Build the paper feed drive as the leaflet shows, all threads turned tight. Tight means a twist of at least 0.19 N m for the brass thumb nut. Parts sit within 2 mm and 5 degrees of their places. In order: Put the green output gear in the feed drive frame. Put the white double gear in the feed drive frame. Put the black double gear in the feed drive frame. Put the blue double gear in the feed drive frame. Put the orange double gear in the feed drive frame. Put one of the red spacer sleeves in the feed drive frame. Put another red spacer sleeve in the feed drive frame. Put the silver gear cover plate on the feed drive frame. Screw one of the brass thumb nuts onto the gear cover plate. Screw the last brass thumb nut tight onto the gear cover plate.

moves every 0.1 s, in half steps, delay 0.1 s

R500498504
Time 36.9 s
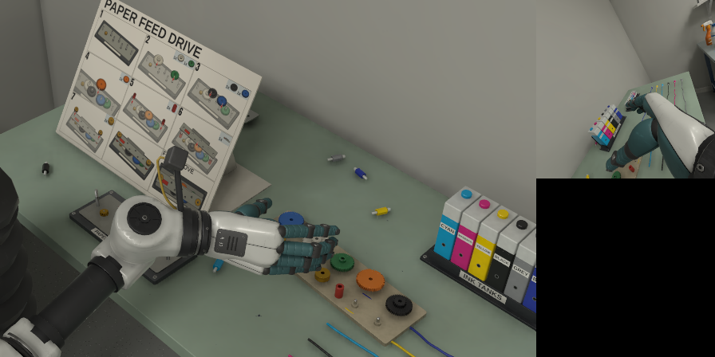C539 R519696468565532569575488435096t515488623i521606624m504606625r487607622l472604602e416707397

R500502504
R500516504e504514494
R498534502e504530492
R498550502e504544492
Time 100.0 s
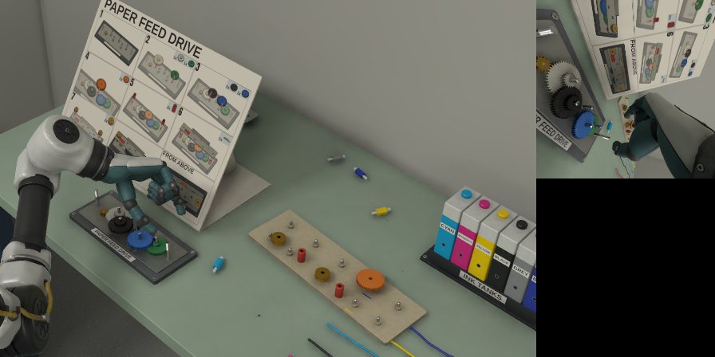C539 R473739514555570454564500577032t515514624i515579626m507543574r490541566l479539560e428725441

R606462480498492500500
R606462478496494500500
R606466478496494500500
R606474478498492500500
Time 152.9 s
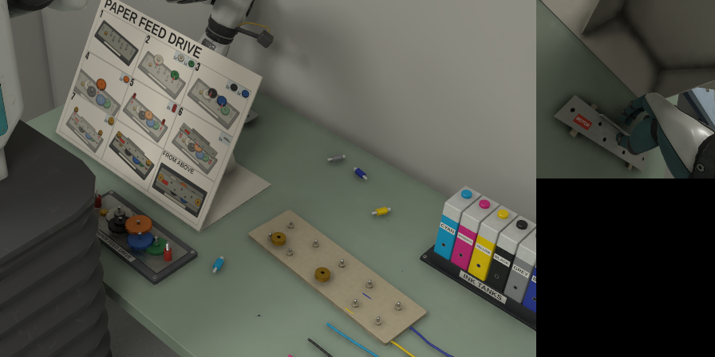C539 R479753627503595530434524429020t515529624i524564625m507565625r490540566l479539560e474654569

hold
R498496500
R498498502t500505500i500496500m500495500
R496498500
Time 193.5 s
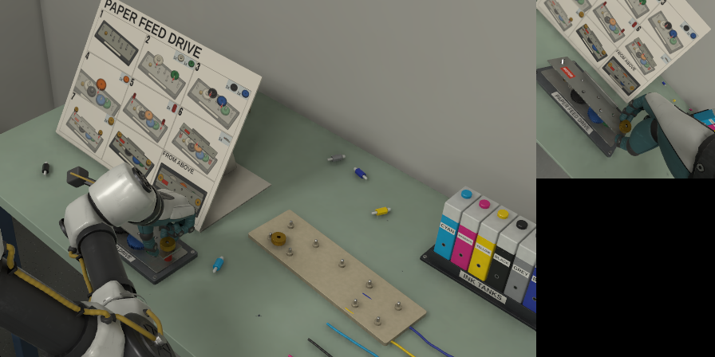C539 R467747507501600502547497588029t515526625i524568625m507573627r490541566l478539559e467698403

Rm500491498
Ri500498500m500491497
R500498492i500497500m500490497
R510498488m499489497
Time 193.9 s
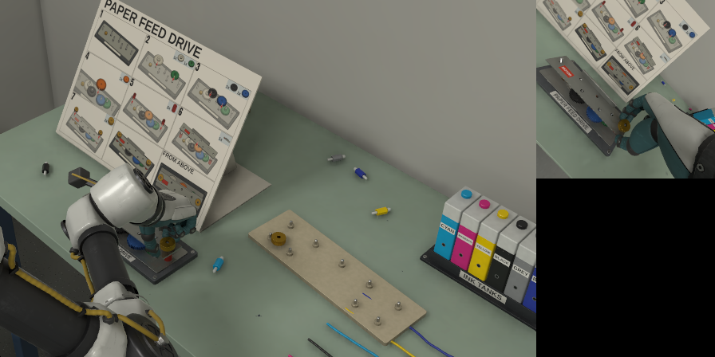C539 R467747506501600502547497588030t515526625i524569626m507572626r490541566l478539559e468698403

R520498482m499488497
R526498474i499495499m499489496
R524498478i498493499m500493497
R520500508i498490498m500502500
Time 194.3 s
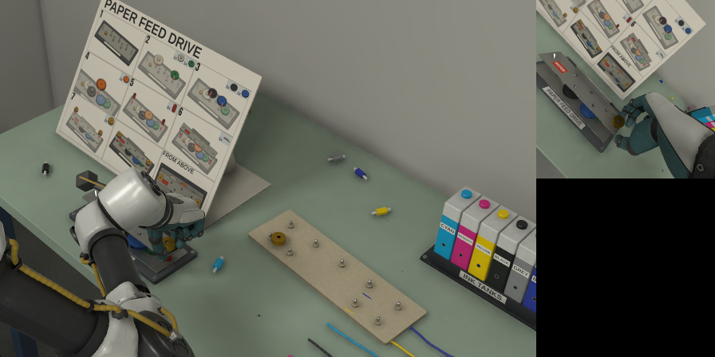C539 R471747504501600502548497588026t515526625i525573626m506561623r490541566l478539559e472695401

R510498542i498490498m501506502
R490496546i499496499m501507502
R470498526i500502501
R464498514i501504501m500502501
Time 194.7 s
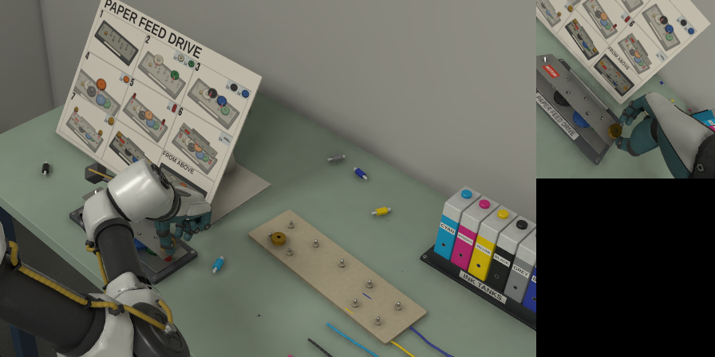C539 R472747509501600502548498588027t511523625i523563625m507566625r490541566l478539559e470696406

R468496510t506505499
R486496498t507507499
R500496484t505508498
R506498482t502506499
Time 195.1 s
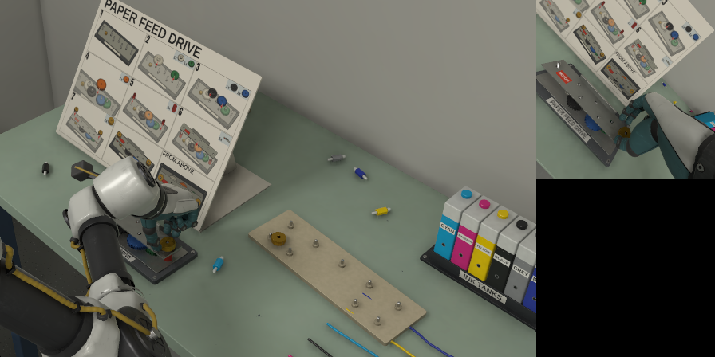C539 R468747510501600502548498588027t516525624i524567626m506568625r490541566l478539559e465699407

hold
hold
Rt498502500
Rt498501500
Rt497501500
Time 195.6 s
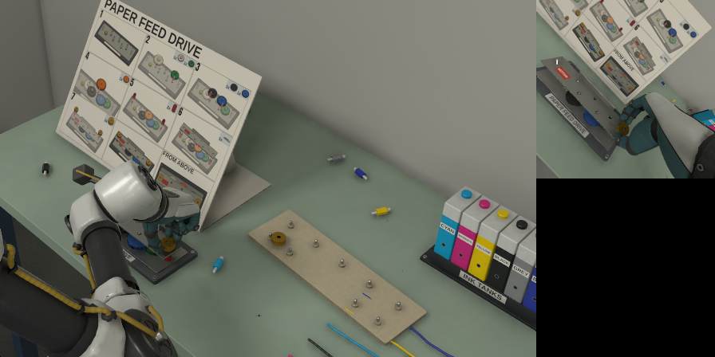C539 R468747508501600502548498588024t518528624i524567626m506568625r490541566l478539559e467698405

Rt497500500
Rt497500500
Rt497500500
hold
hold
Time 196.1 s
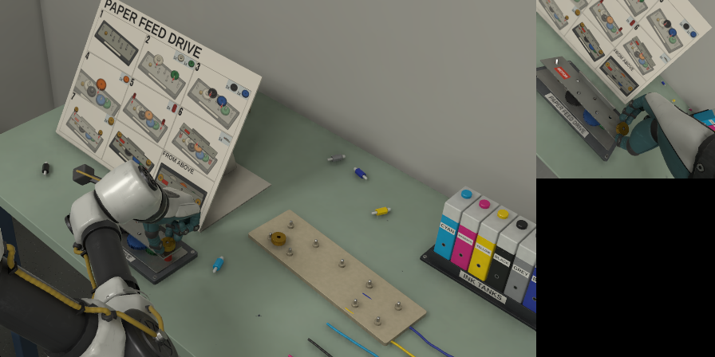C539 R468747508501600502548498588025t515527624i524567626m506568625r490541566l478539559e467698405

Rt500501500i500494500m500495500
R498498498500502500500t501500500
R498498498500514500500i500494500m500495500
R498498498500528500500i500496500m500499500
R496498500500536500500t501512497i499494498m500494498r500500499
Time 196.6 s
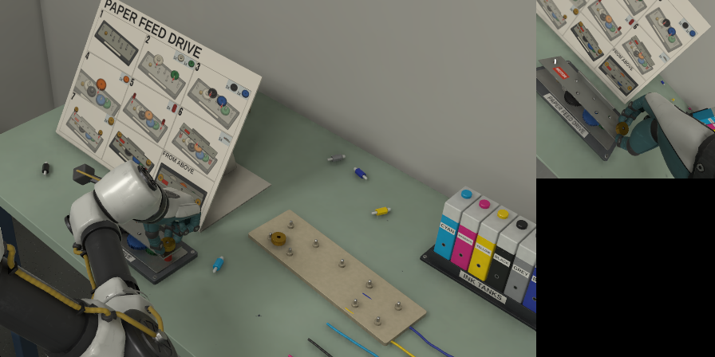C539 R469747508501600502551498586022t515527625i524563626m506564626r490541566l478539559e467699405

R496498500500538500500t502524493i498489496m499489495r500500497l501501498
R498498498500540498500t503531488i497485494m499484493
R498496498500540498500m499484492r500500497l501500497
R500496498500538498500t504529488i497485494m499483492r500500497l500500498
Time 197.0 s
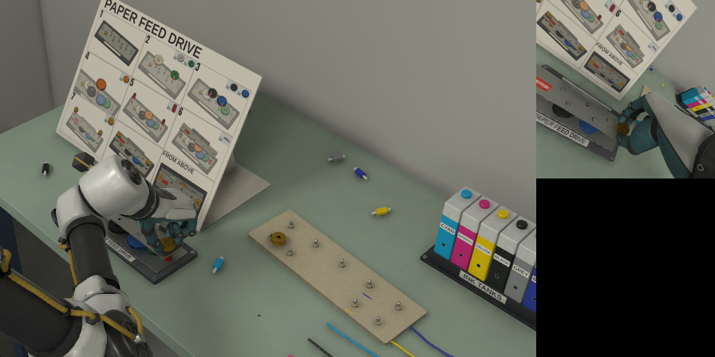C539 R468747508501600502571498570017t515530624i524560625m506564626r490541564l479540558e459703409

R500496498500538500500l500500498
R500496498500538500500r500500497l500500498
R498496498500538500500
R498496498500540500500t502529488r500500497l500501498
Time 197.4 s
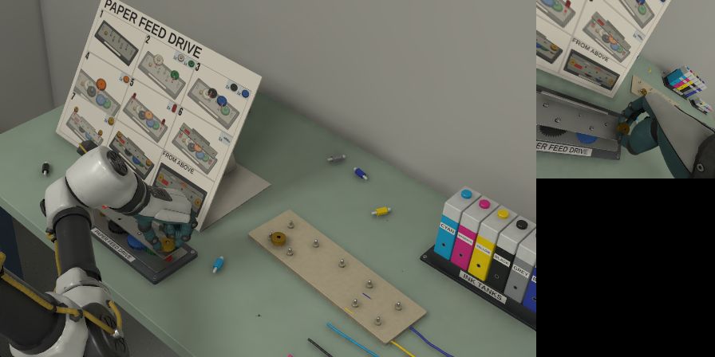C539 R468747508502600502587498549016t516531624i524560625m505563625r491540561l479540555e451705414

R498496498500536500500
R498496496500524500500r499501498l500501498
hold
hold
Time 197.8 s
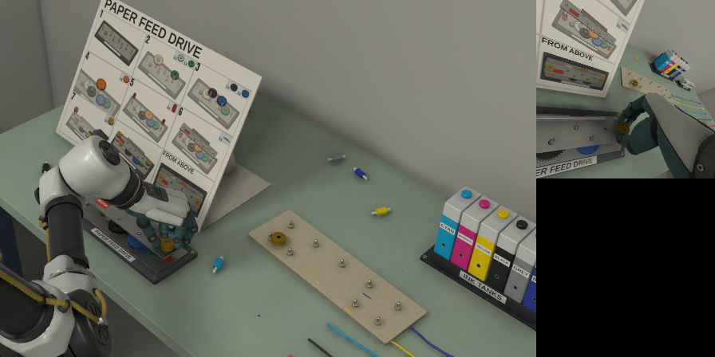C539 R468747508502600501596498528016t516531624i524560625m505563625r490541558l479541553e445705419

R498496496498514500500t501528489r500501499l500501499
R498496496498526500500
R498496496500534500500
R498496496500536500500r500501499
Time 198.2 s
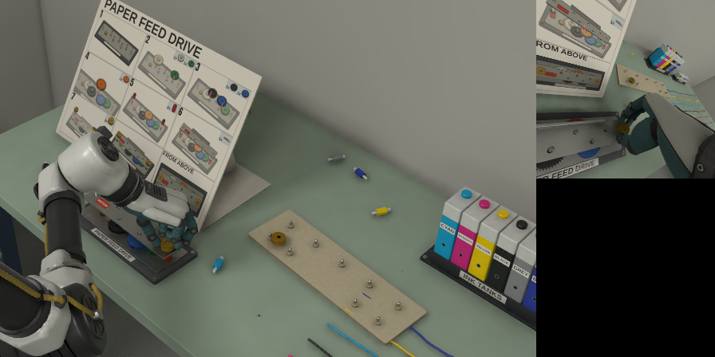C539 R468747508502600500598498518016t515531624i524560625m505563625r490542557l478542551e443705422

R498496496500538500500
R498496496500536500500
R498496496500536500500
R496496496500536500500
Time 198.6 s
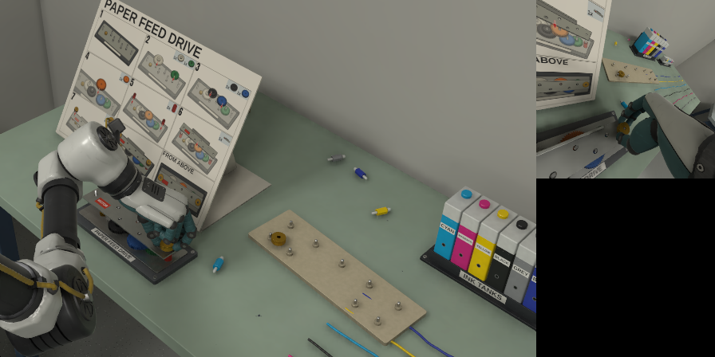C539 R469747509502600500600498493016t515531624i524560625m505563625r490543556l478542551e439703429

R496496496500536500500
R496496494500534500500
R496496494500522500500
hold
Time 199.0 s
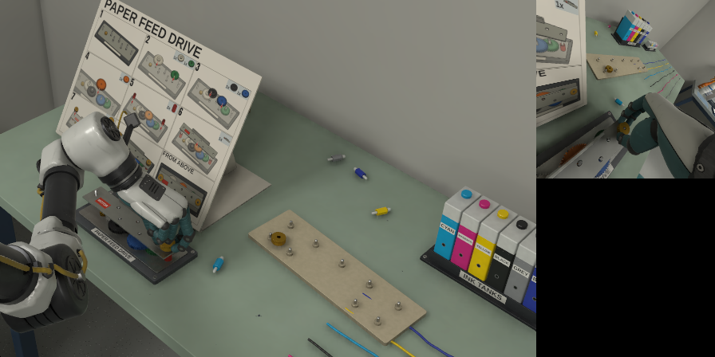C539 R469747509503600500595497469016t514531624i524560625m505564626r490543556l478542551e436700435

hold
R496496494500510502500
R496496496500518502500
R496496496498522502500
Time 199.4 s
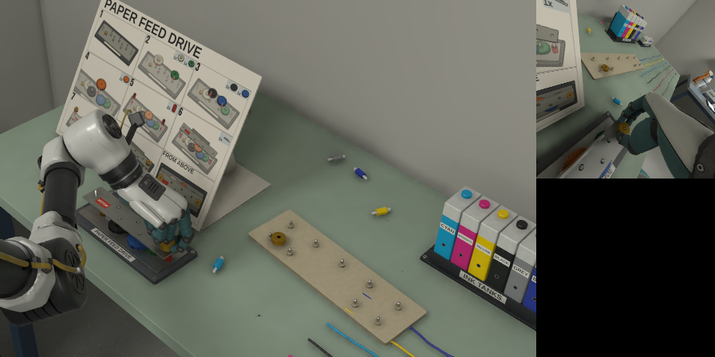C539 R469747509503600500593497464016t514531624i524560625m505564626r490543556l478542551e436699437

R494496496498522500500
R494496494500514500500
hold
hold
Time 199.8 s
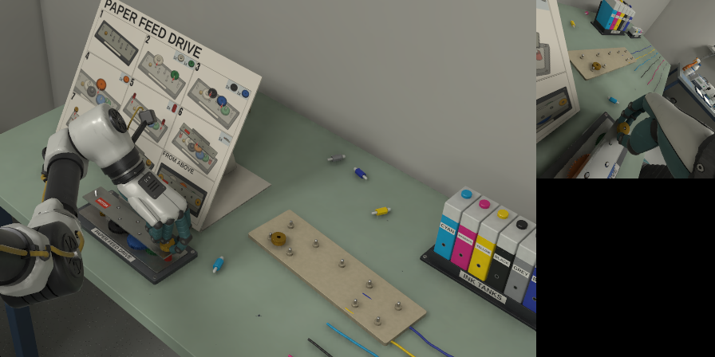C539 R469747509503600499587497451016t513531624i524560625m505564626r490543556l478542551e434696441

R494496494500510502500
R494496494500518502500
R494496496500522502500m500481491
R494496496500522502500
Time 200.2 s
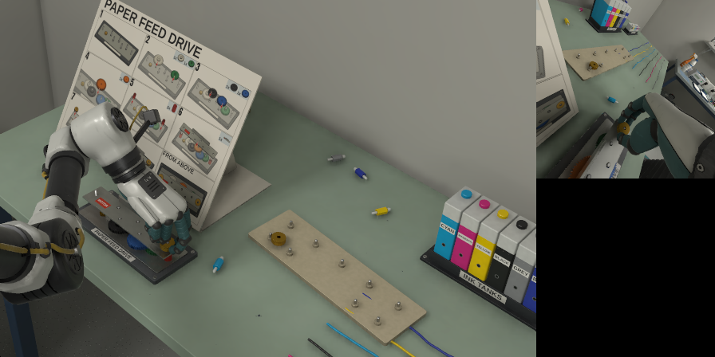C539 R469747509503600499584497446016t513531624i524560625m505564626r490543556l478542551e434695442

hold
R494496494500506500500
hold
hold
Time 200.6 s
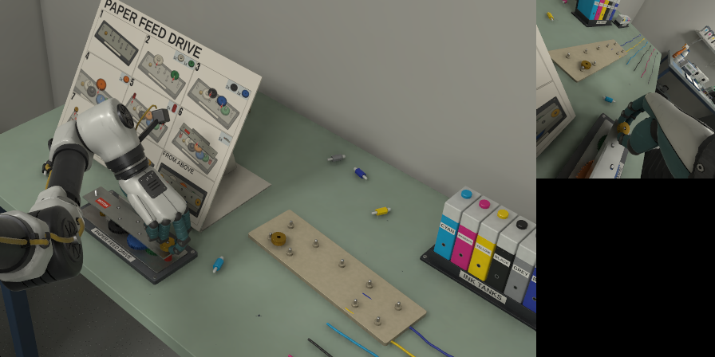C539 R469747509503600499579497438016t513531624i524560625m507564626r490543556l478542551e433693445

R498496496500500500500t505528489
hold
hold
hold
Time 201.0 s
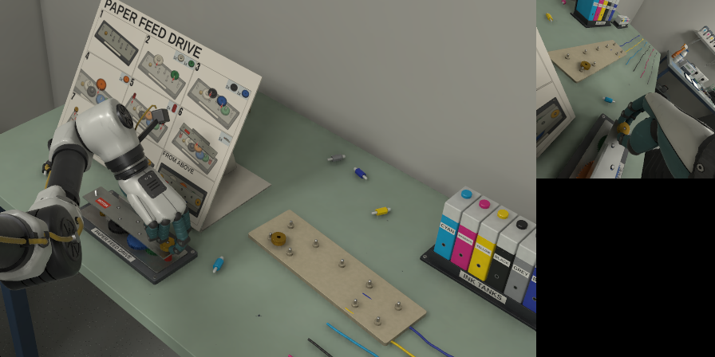C539 R469747509503600499578497438016t513531624i524559625m507564626r490543556l478542551e433693445

Rt505525491i497488496m499484493
R496496496t502511497i499495498m499493497
R494496496500500502500t500499500i500501500m500501500
R492496496t500497500i500503500m500503500
Rt500496500i500504500m500504500
Rt501495500i499506499m500504499r500500503l501498502
Rt502497500i499505499m500502499r500499504l500499503
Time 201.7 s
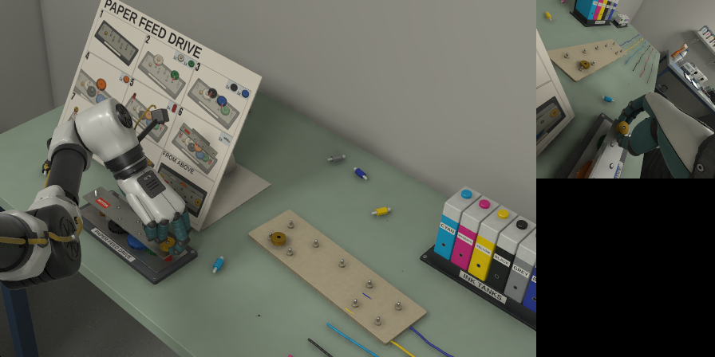C539 R468747508503600498578497438023t513528624i525564626m507568626r490543556l478542551e433693445

Ri499504500m500500499r500497504l501498506
R500496498i500501500r500498505
Rr500499505l500500503
Ri500499500r500500504l500500502
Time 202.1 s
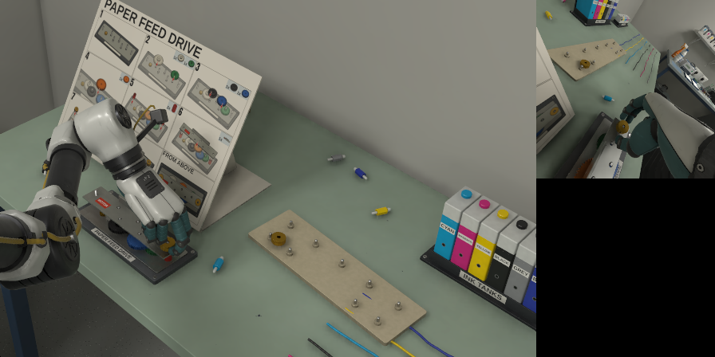C539 R468747508502600498578497438030t514525624i524569625m507569625r490540561l479539557e433693445

Rm500499500l500500502
Rr500500502
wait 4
R498494496
hold
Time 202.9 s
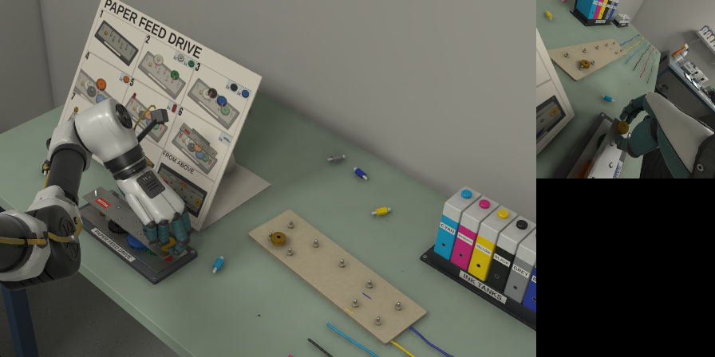C539 R468747508502600499578497438029t514525624i524568625m507568625r490540566l479540559e433693445

hold
hold
R500496496500484500500
R500496496500470500500
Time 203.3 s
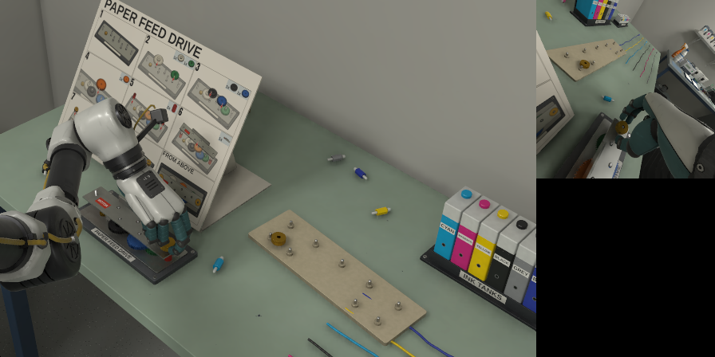C539 R468747508502600499579497438029t514525624i524568625m507568625r490540566l479540559e433693445

R500496496500462500500
R498496498500460500500
R498498496500460500500
R498498498500460500500
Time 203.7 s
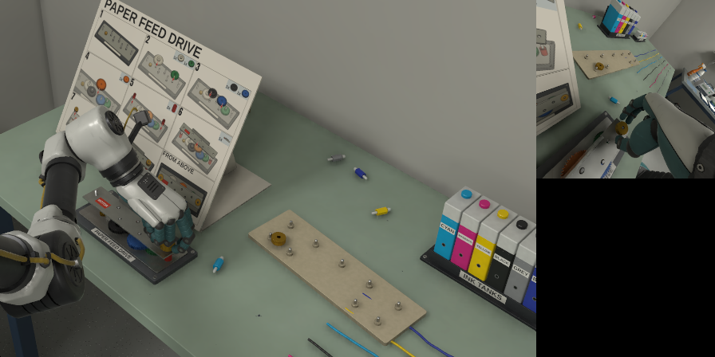C539 R468747508503600499592497461029t514525624i524568625m507568625r490540566l479540559e435698439

R500496498500460500500
R500496498500462500500
R500496496500462500500
R498496496500462500500
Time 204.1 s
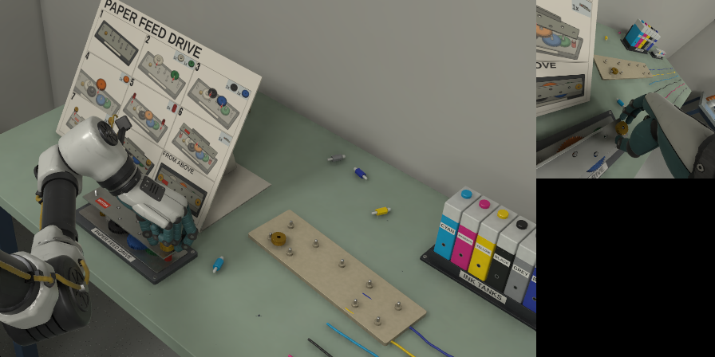C539 R468747508503600499599497488029t514525624i524568625m507568625r490540566l479540559e438702431

R498496498502460500500
R498498498502462500500
R498498498500460500500
R498496498500464500500
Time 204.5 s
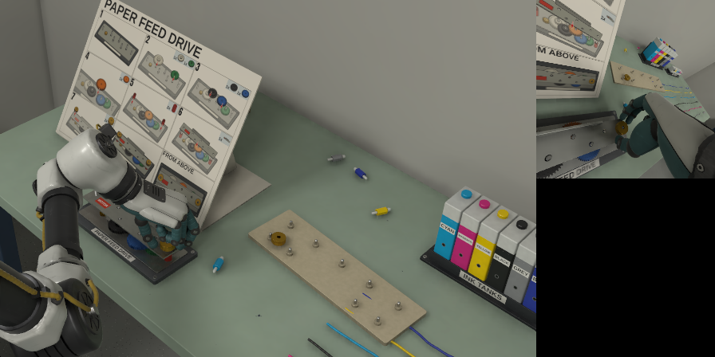C539 R468747508503600500599497515029t514525624i524568625m507568625r490540566l479540559e442704423

R500496498500476500500
hold
hold
hold
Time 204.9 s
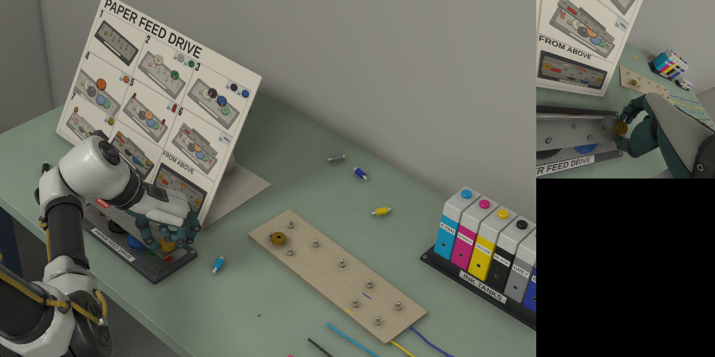C539 R469747508503600500596497529029t514525624i524568625m507568625r490540566l479540559e446705419

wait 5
R498498500
hold
hold
hold
R498496500t501504500i500496500m500496500
R498496500500502500500
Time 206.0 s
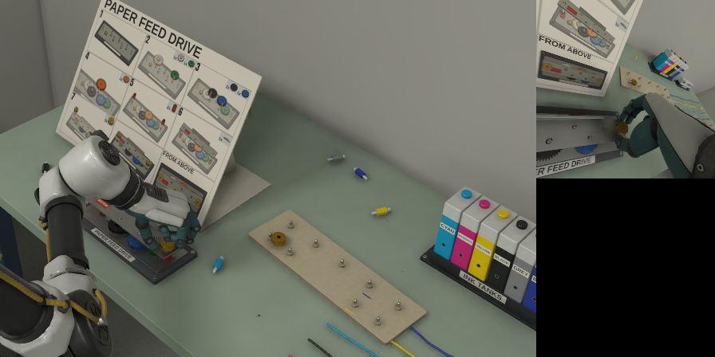C539 R469747508503600500596497528029t514525624i524568625m507568625r490540566l479540559e446705419

R498496500500514500500i500496500m500496500
R498496498500530500500t500503500i500496500m500496500
R498496500500538500500t500498500i500496500m500496500
R498498500500540500500t500504499i500498499m499498499
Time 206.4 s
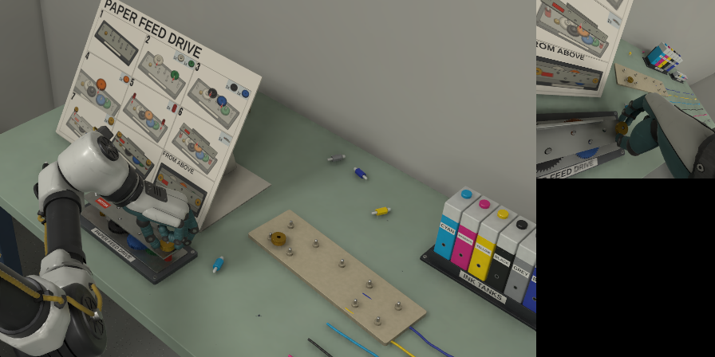C539 R469747508502600500599498516021t515528624i524564625m507564625r490540566l479540559e444705422

R498498498500540500500t502516496i499494498m499493497r500500498l500500498
R496498498500540500500t503528490i498490496m499488494r500500497
R498496498500536500500i498489496r500500497l501500497
R498496496500532500500t503520493i498491497m499489495r500500497
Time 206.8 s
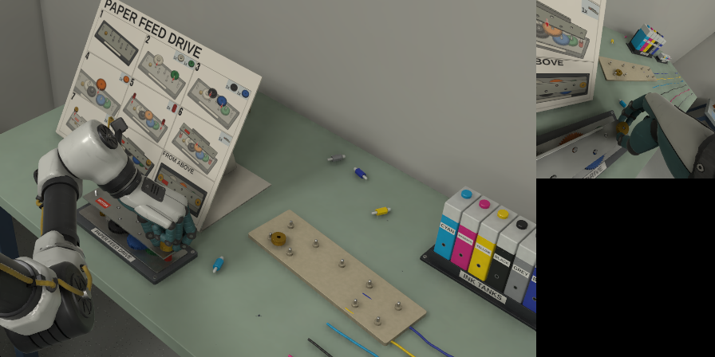C539 R468747508502600500599498488018t514531623i524563625m506564625r490540564l478540558e439703429

R500496496500518500500t505520493i498490497m499488495r500500497l501501498
R500496496500508500500t506522492i498489497m500487495r500500497l500500498
Rt506525490i498488496m500486494r500500497l500500498
Rt506526489i497487495r500500497l500500498
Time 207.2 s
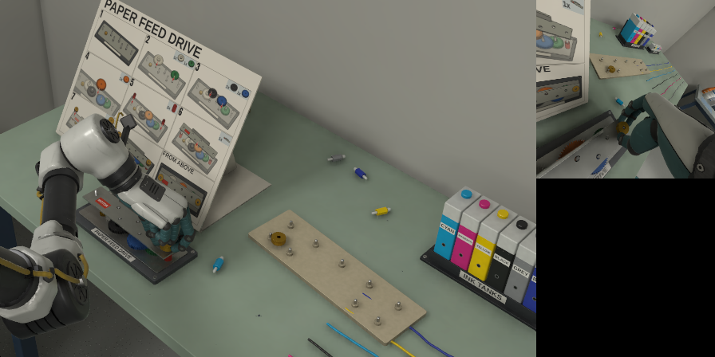C539 R468747508502600499597498477017t513531623i524562625m506564625r490540561l479540555e437701433

Rl500501498
R498496498500506498500r500501498l500501498
R498496496500518498500
R500496496500526500500
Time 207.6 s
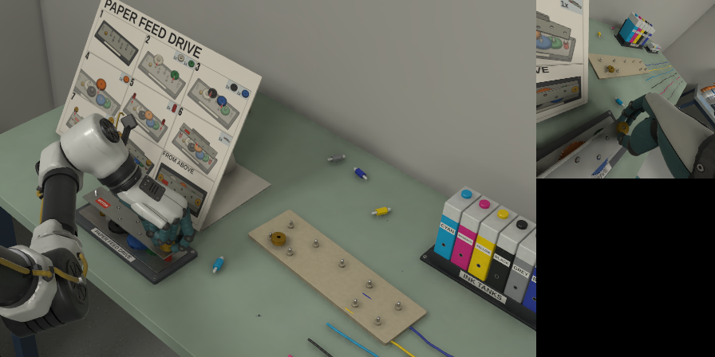C539 R468747508503600499597497474017t513531623i524562625m506564625r490540558l478541552e437701433

R500496496500530500500t508526490r499501499l500501499
R500496496500532500500
R498496496500532500500
R498496496500524500500m499486494r500502499
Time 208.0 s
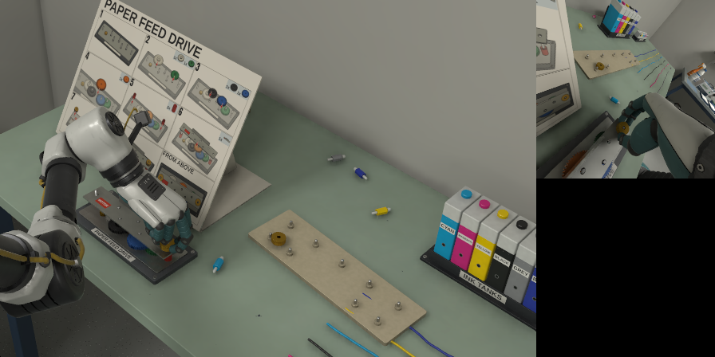C539 R469747508503600499589497455017t512531623i524562625m506564625r490541557l478542551e435698439

R498496496500514500500
hold
hold
R498496496500514500500
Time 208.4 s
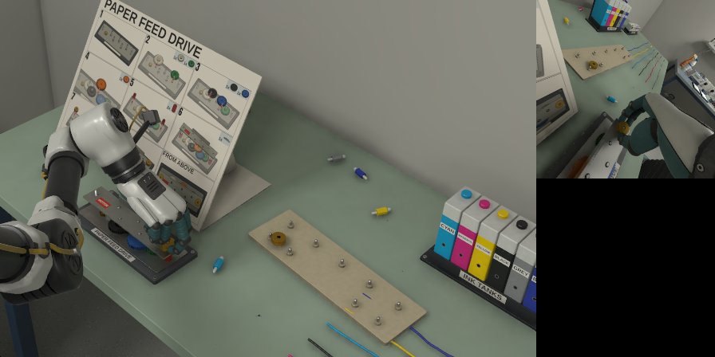C539 R469747508502600499585497448017t512531623i524562625m505563625r490543556l478542551e434696442

R498496496500526500500t510527489
R498496496500534500500
R498496496500534500500
R498496496500524500500
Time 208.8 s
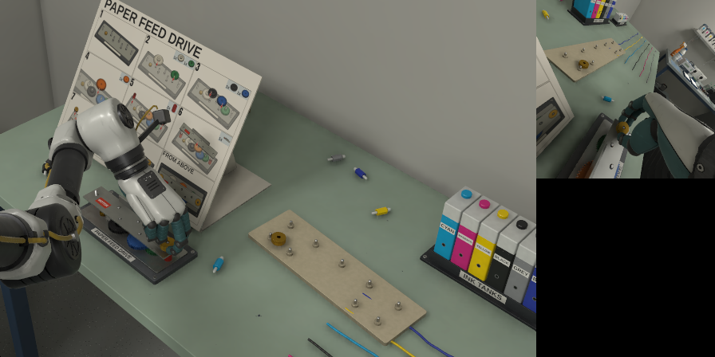C539 R469747508502600498575497434017t513531623i524562625m505563625r490543556l478542551e433692446

hold
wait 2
Rt505514496i499493498m500493497
Rt499500500i500499500m500499500
Rt500498500i500502500m500502500
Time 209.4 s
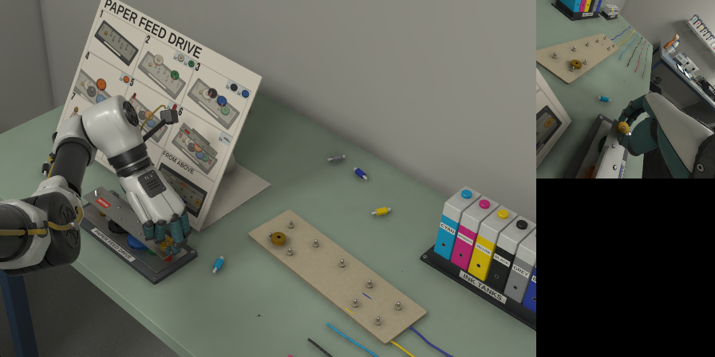C539 R469747508502600498570497429017t513530623i524562625m505563625r490543556l478542551e433690449

Rt500497500i499504500m500504500
R498496498
Ri500502500m500502500
hold
hold
